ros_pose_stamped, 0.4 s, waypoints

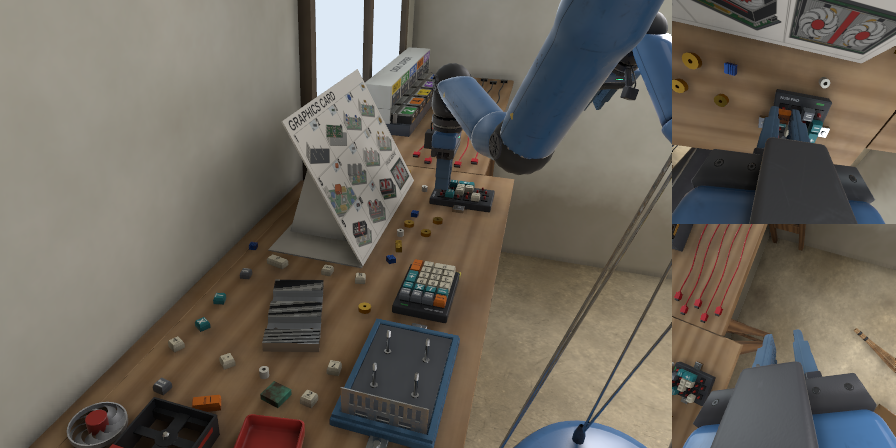R 411 -398 191, 50 -27 -82, -48 -88 0, 28. L 525 -28 52, 0 0 -100, 53 -85 0, 17. Base. Camera -238 895 564, 69 -56 -47, -63 -78 0
right_pose: {position: {x: 0.4114, y: -0.3981, z: 0.1913}, orientation: {x: 0.926, y: -0.235, z: 0.287, w: 0.073}}
right_gripper: {position: 0.0275}
left_pose: {position: {x: 0.5253, y: -0.0277, z: 0.0524}, orientation: {x: -0.962, y: -0.274, z: 0.001, w: 0.001}}
left_gripper: {position: 0.0172}
base: {forward: 0.0000, left: 0.0000, turn_left: 0.000}

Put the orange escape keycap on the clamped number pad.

right_pose: {position: {x: 0.4113, y: -0.3979, z: 0.1914}, orientation: {x: 0.926, y: -0.235, z: 0.287, w: 0.073}}
left_pose: {position: {x: 0.5258, y: -0.0268, z: 0.0408}, orientation: {x: -0.962, y: -0.274, z: 0.001, w: 0.001}}
left_gripper: {position: 0.0123}
base: {forward: -0.0002, left: 0.0000, turn_left: 0.000}
